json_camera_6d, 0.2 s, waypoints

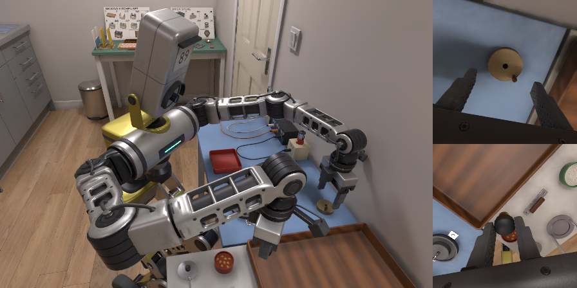R 108 223 561, -3 82 58, -41 52 -75, 27. L 355 163 817, -3 81 58, 19 58 -79, 74. Base. Camera 663, 3 -81 -58
{"right": {"position": [0.108, 0.223, 0.561], "rotation": [0.913, 0.255, -0.317, -0.407, 0.520, -0.751], "gripper": 0.027}, "left": {"position": [0.355, 0.163, 0.817], "rotation": [0.981, -0.088, 0.174, 0.193, 0.576, -0.794], "gripper": 0.074}, "base": [0.000, 0.000, 0.000]}

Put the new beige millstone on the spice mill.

{"right": {"position": [0.108, 0.223, 0.561], "rotation": [0.913, 0.256, -0.317, -0.406, 0.520, -0.751], "gripper": 0.021}, "left": {"position": [0.361, 0.184, 0.834], "rotation": [0.981, -0.089, 0.175, 0.194, 0.576, -0.794], "gripper": 0.070}, "base": [0.000, 0.000, 0.000]}
